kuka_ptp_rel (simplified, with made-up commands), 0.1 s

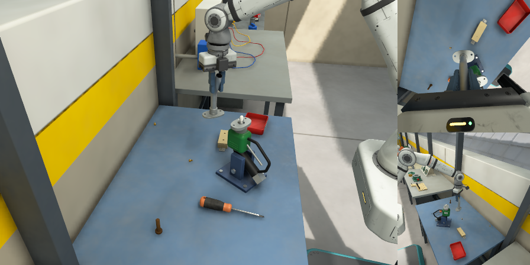R joints 10 30 87 0 62 43, 634 -100 306, 1 -1 -100, -80 -61 0, 20. Torso joints 511. Base. Camera 448 816 744, 22 -81 -55, -97 -26 0

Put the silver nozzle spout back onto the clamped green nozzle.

PTP_REL {A1 -0.44, A2 -2.48, A3 0.74, A4 -0.24, A5 1.64, A6 -4.21}
GRIP(0.0)
